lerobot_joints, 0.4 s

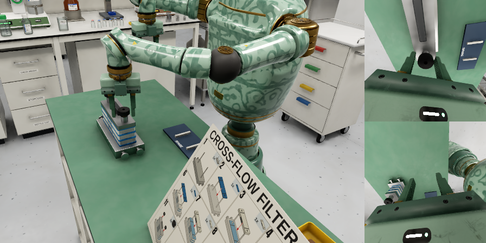R joints 102 50 -82 126 -120 121 124, 367 -190 217, 0 0 -100, -100 -4 0, 53. L joints 90 12 -80 63 120 -118 -22, 573 80 140, 0 1 -100, -93 36 0, 47. Torso joints 372. Base. Camera 818 851 591, -44 -74 -52, -87 49 3
{"right_j1.pos": 102.1, "right_j2.pos": 49.7, "right_j3.pos": -82.5, "right_j4.pos": 125.8, "right_j5.pos": -120.1, "right_j6.pos": 120.7, "right_j7.pos": 123.7, "right_grip.pos": 49, "left_j1.pos": 89.7, "left_j2.pos": 12.0, "left_j3.pos": -79.7, "left_j4.pos": 62.5, "left_j5.pos": 120.3, "left_j6.pos": -117.9, "left_j7.pos": -22.1, "left_grip.pos": 43, "t1.pos": 371.7, "forward.pos": 0.0, "left.pos": 0.0, "turn_left.pos": 0.0}

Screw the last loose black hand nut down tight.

{"right_j1.pos": 102.1, "right_j2.pos": 49.7, "right_j3.pos": -82.5, "right_j4.pos": 125.8, "right_j5.pos": -120.1, "right_j6.pos": 120.7, "right_j7.pos": 123.7, "right_grip.pos": 49, "left_j1.pos": 94.5, "left_j2.pos": 12.5, "left_j3.pos": -89.0, "left_j4.pos": 62.6, "left_j5.pos": 124.5, "left_j6.pos": -110.8, "left_j7.pos": 31.6, "left_grip.pos": 43, "t1.pos": 371.7, "forward.pos": 0.1, "left.pos": 0.1, "turn_left.pos": 0.0}
